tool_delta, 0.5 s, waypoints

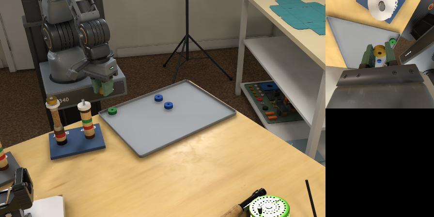R -213 571 999, 0 100 0, -84 0 53, 27. Base. Camera 729, -2 55 84, 100 4 0

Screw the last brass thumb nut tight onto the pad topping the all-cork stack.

R552530471500500432494 B500500500
